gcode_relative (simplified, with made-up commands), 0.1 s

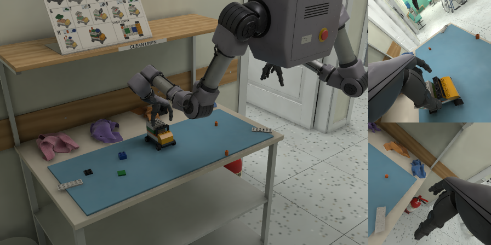R 330 -310 238, 0 0 -100, 100 0 0, 96, tips 15 -12 123, 26 105 124, 5 106 125, -16 106 122, -40 102 103. L 478 239 136, -1 1 -100, -11 99 1, 53, tips 15 -1 124, 25 -93 126, 5 -44 74, -11 -40 66, -27 -38 59. Base. Camera -889 1138 935, 72 -54 -44, -61 -80 -1

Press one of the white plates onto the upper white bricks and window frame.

T2 G91 G1 X0.0 Y0.0 Z0.0 A0.0 B0.0 C0.0 S68.7
T2 M100 (thumb) 0.1 2.6 -1.0
T2 M100 (index) 0.2 -2.3 -0.9
